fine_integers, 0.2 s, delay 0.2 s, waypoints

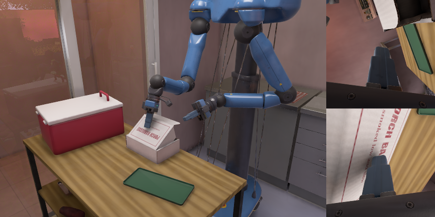R 550 113 137, 36 23 -90, 52 76 40, 0. L 380 204 180, 95 21 -21, -28 42 -86, 0. Base. Camera 890 1212 674, -34 -87 -36, -93 37 -2
55020,11336,13667,8819,26812,4968,0,37970,20448,18014,-11027,14520,-6163,0,0,0,0

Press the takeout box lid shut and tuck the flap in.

55122,11287,13537,8820,26829,4956,0,41877,11352,17014,-11312,13200,-5550,0,-15,17,0
